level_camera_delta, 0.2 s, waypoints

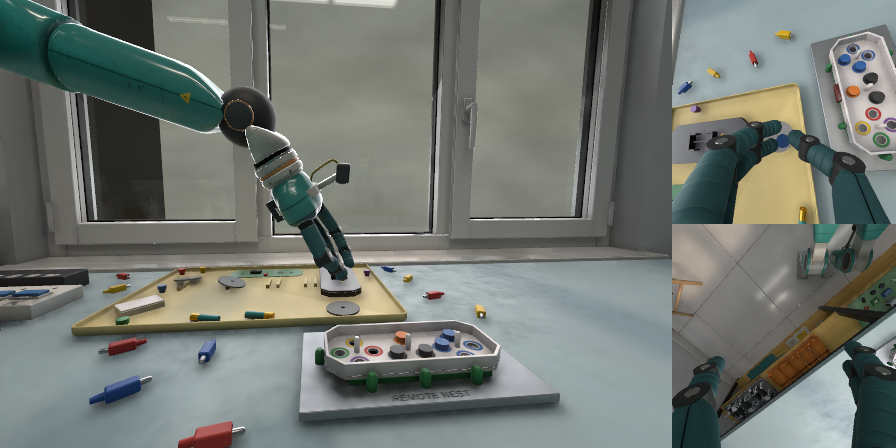R 369 -54 -30, 0 100 0, -83 0 56, 126, tips 0 -75 146, 12 74 147, -12 74 147. L 6 100 388, 50 85 18, -6 24 -97, 8, tips 0 13 145, 12 -11 146, -12 -13 146. Base. Head 34 6. Camera 183, 0 10 100, 100 0 0

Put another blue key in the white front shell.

L546500464500506499492t500497499i500500500m500504499 B500500500
